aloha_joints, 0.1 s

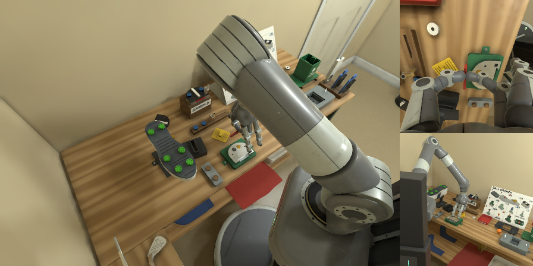R joints -4 52 -52 124 56 49 97, 391 -284 92, 1 0 -100, -89 45 -1, 0, tips 0 -14 158, 30 103 173, 0 8 160, -30 101 174. Torso joints 846. Base. Camera 271 315 875, 28 -52 -81, -88 -48 0
[-0.076, 0.909, -0.913, 2.157, 0.985, 0.854, 1.697, 0.00, 0.000, -0.014, 0.158, 0.030, 0.103, 0.173, 0.000, 0.008, 0.160, -0.030, 0.101, 0.174, 0.846, 0.000, 0.000, 0.000]

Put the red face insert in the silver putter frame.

[-0.096, 0.868, -0.871, 2.310, 1.128, 0.752, 1.591, 0.00, 0.000, -0.009, 0.155, 0.030, 0.100, 0.174, 0.000, 0.000, 0.155, -0.030, 0.098, 0.175, 0.846, 0.000, 0.000, 0.000]
